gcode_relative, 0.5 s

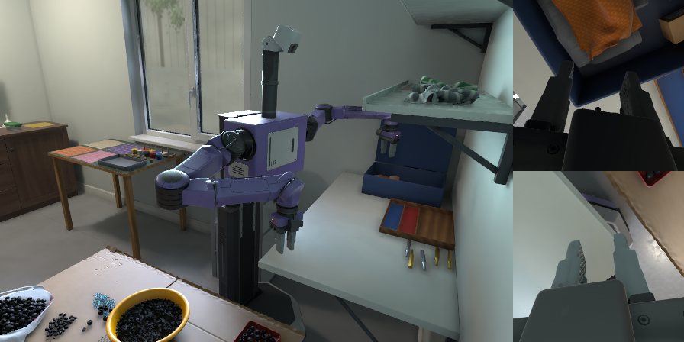R 343 -254 91, 1 0 -100, -32 -95 0, 30. L 322 648 221, 0 14 -99, 90 -44 -6, 48. Base. Camera 841 -969 651, -62 71 -33, 75 66 2

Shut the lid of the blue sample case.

T2 G91 G1 X-40.1 Y6.5 Z32.1 A6.4 B2.6 C-13.5 S44.8
